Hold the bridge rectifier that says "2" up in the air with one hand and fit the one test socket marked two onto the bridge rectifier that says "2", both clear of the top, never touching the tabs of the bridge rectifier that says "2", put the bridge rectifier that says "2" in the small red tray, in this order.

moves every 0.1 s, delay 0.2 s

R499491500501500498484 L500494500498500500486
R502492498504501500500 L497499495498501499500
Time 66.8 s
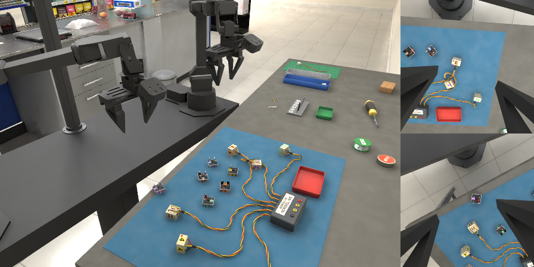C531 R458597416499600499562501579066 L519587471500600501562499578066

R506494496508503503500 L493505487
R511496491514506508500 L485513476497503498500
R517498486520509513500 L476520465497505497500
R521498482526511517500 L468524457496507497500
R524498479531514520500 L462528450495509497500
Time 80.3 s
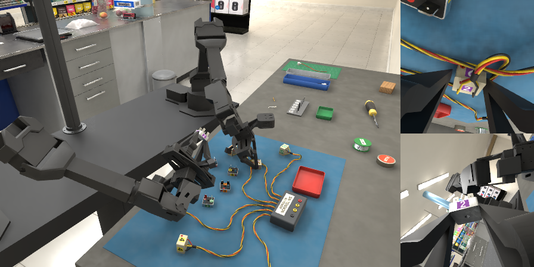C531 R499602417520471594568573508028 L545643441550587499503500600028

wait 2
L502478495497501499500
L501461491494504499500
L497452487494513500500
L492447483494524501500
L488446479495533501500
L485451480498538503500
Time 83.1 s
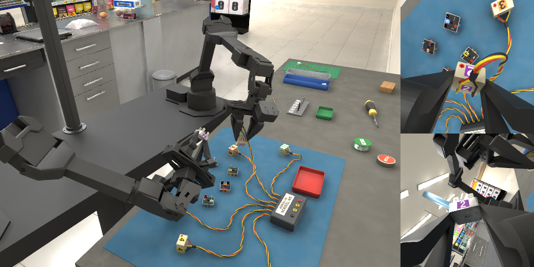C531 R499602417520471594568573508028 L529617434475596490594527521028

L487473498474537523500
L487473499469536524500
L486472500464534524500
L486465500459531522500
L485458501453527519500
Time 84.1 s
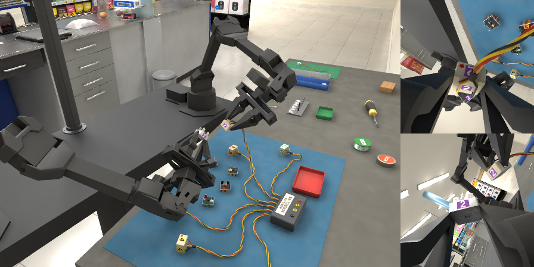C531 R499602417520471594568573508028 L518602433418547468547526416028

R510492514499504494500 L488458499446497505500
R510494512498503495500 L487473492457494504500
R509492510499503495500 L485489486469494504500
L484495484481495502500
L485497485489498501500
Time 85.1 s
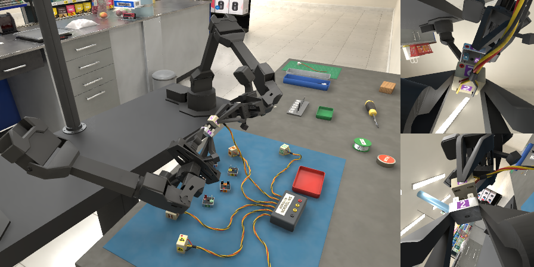C531 R503603422523473594571570503028 L510595427416505447548462421028

R500484500501500496500 L496492496498499499500
R500483500 L495492495
R500483500500501495500 L495492495
L496491496498499499500
L497491497
L498490497
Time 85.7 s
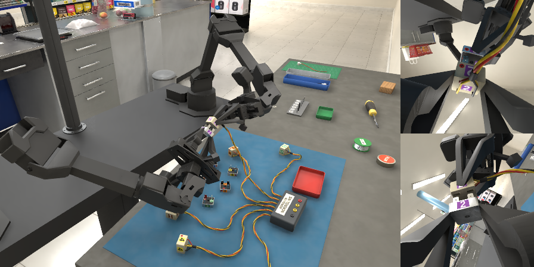C531 R503603422523473594572569502028 L508595426416505446548462421028

hold
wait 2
L499490498496499499500
L498490498495499498500
R499484499500501495500 L497491497
L496491497496499498500
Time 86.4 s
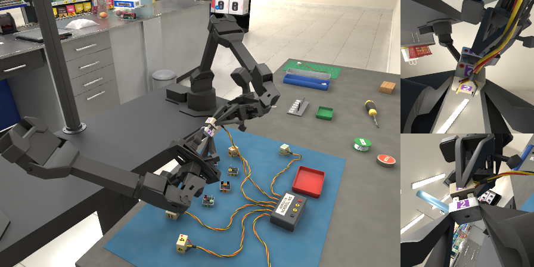C531 R503603422523473594572569502028 L508596425416506446548462421028

R498483499501500495500 L496492497
R497483499 L497492498498500498500
R499483499501500496500 L498493499
R500484500500501497500 L498493500
R501484499 L498492499498500499500
R501484499 L499490499
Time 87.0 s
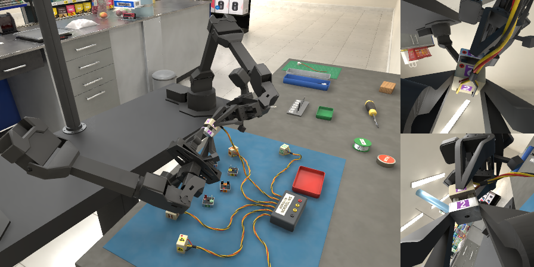C531 R503603422523474594574568501028 L507596425417507445548459422028

R499483500501500497500 L499489499497499500500
R498483500501499496500
L498490499497500500500
R499483500501500496500 L498491500498500499500
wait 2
R499481504501499496500 L495496499499502500500
R498478508502498495500 L491501498500503501500
R498473512 L487505496
R498470516503498494500 L483510495501504500500
R497466519504498493500 L479513494
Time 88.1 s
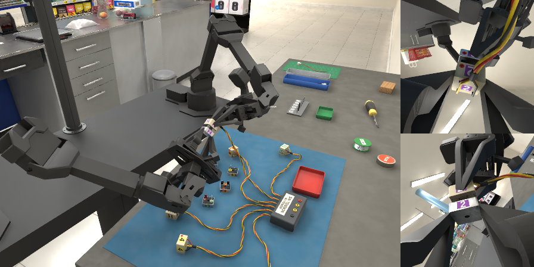C531 R503603422522474594574567501028 L507596424417506445548459422028

R496463522504497493500 L476515495502505499500
R495460524 L474516494503505499500
R495457525504497492500 L472517494
R494457526 L471519494
R494458524 L473517496
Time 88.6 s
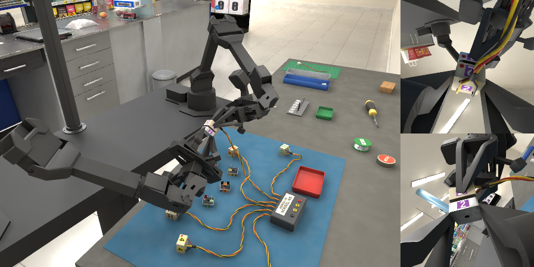C531 R503602422522473594574567502028 L507596424417505445548459423028

R495464516503498493500 L482506498502504499500
R497471507502499494500 L491495500499502499500
R498477501501500495500 L497489501498500499500
R500482497501500496500 L502485502497499499500
R500483496 L503484502
hold
R500481498 L501486502497500499500
R499479500 L499487502
R499478500 L499488502498500499500
hold
hold
R499478500501500496522
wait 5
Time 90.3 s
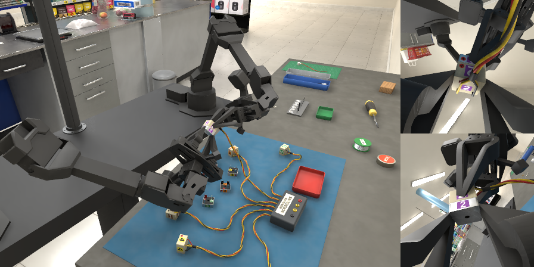C531 R503602423522474594574567502028 L507596423417505445549459423028

L499487501
hold
hold
L499487501497500499500
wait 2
R492475493501500495500 L505478509
R485472484500500494500 L512473514500500498500
R477472475 L524482513512500498500
R472469470 L533493508525500496500
R472471472 L540502501536497493500
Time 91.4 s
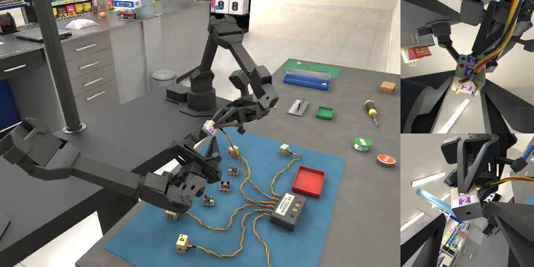C531 R503603422522474594574568502050 L508597424416506445548461422028

R476474478 L544510497543493491500
R483474486 L547519494546487489500
L548520493546482488500
L548520492543476486500
L548520492540471485500
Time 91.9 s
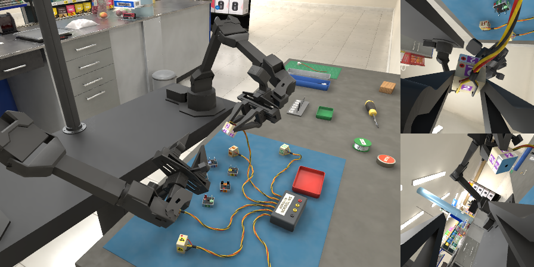C531 R495603412522473594574567502050 L522601426420537452552502415028

R495473499 L548519491535466484500
L548518490531462484500
L548517490526458484500
L549517491522455483500
L549519492517453483500
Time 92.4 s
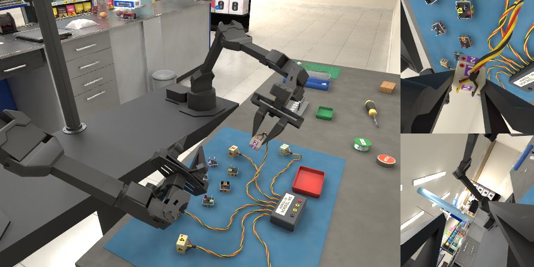C531 R494603412522473594574567502050 L540612424448575459583532454028

L549522492513452483500
L550522492507452482500
L551523493502452481500
L549521493497458482500
L544517493493465483500
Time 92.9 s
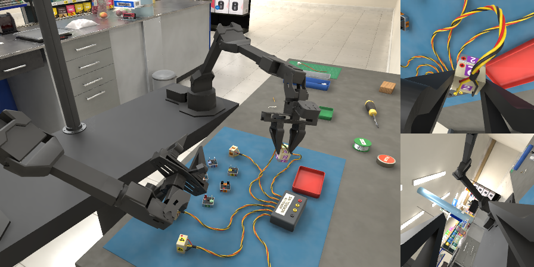C531 R494603411522473594574567502050 L559622422492592462596518523028

L535512493492474486500
L527507494493482489500
L516502496495490493500
hold
hold
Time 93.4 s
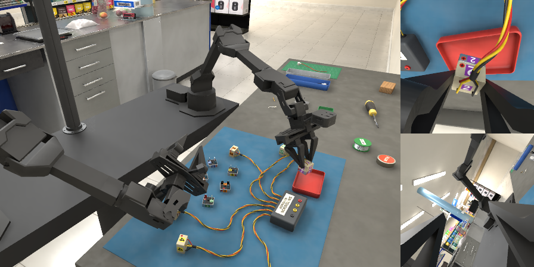C531 R494603411522473594574567502050 L576630420528588463575503566028

hold
hold
L500499497
L501504497499499499500
L502511496
L502515495
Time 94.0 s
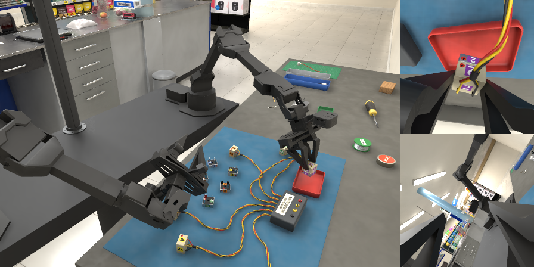C531 R494603411522473594574567502050 L578631420532587463573502568028

L502517495
L502516495
L502511496499500498500
L502506496
hold
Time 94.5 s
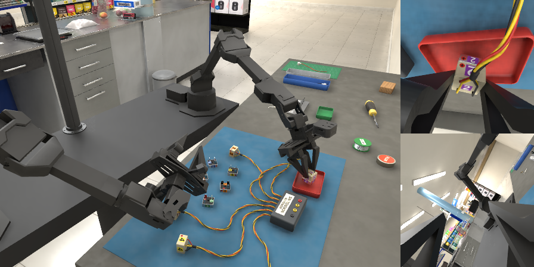C531 R494603411522473594574567502050 L578638419533587463572502569028

L500499497499500499500
hold
hold
L499498498499500500520
hold
hold
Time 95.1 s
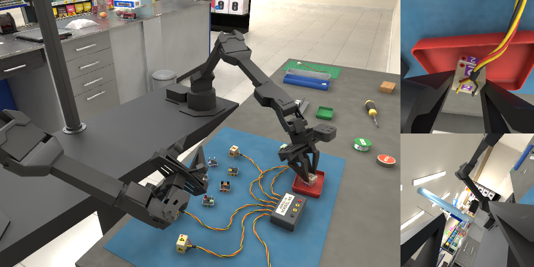C531 R494603411522473594574567502050 L579640418534586463572502570028

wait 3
L497475499497500498500
L495455500495500498500
L491437505
L488418509
L487413511493501497500
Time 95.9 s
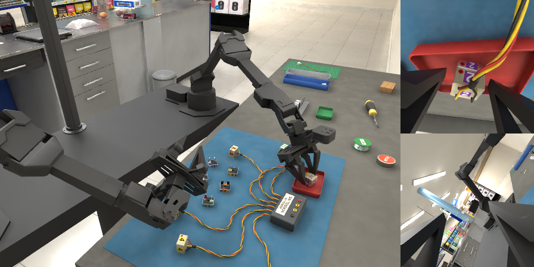C531 R494603411522473594574567502050 L578642419533587464572501570048

L487419512
L488430511
L490440510
L492452506
hold
